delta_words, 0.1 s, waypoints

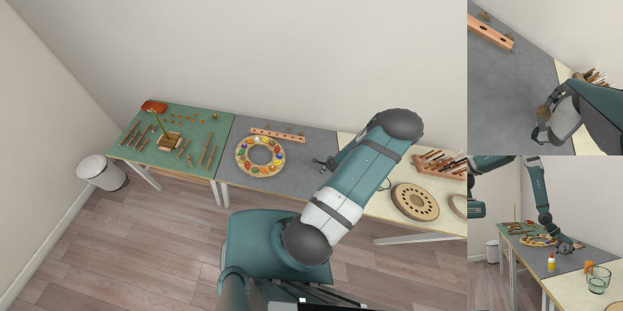R 528 843 439, 1 100 0, 67 -1 74, 15, tips 17 25 107, 18 66 108, 6 44 66. Base. Camera 873, 0 85 53, 100 0 0

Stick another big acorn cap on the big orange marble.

R left 32 up 5 away 1 ccw 3 close 15t500502498i500497499m500500500 B500500500
